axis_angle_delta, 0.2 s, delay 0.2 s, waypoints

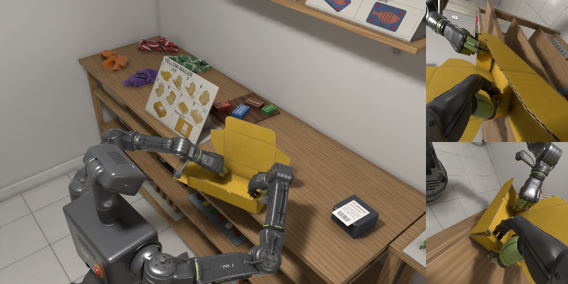R 580 -123 897, 36 -1 -93, -26 96 -11, 37, tips 16 22 124, 25 76 125, 6 73 125, -10 40 64, -21 38 58. L 569 104 882, 62 16 -77, -28 96 -2, 0, tips 18 -45 121, 23 -58 125, 7 -53 123, -10 -43 56, -22 -42 51. Base. Camera -303 -823 2022, 53 59 -61, 74 -67 0

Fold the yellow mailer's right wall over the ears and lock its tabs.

right position: 0.3 0.0 -0.3; rotation: -0.89 -0.23 -0.39 0.6; gripper: 3.2; thumb: 0.0 0.0 0.0; index: -0.1 -0.6 0.0; middle: 0.0 -0.3 0.0; ring: 0.0 0.0 0.2; little: 0.0 0.0 0.1
left position: -0.1 0.0 -0.9; rotation: 0.27 0.94 -0.22 1.0; thumb: 0.2 -2.7 -1.5; index: -0.3 1.8 -0.8; middle: -0.2 1.3 -0.7; ring: 0.0 0.0 0.0; little: 0.1 0.1 0.1
base: 0.0 0.0 0.0
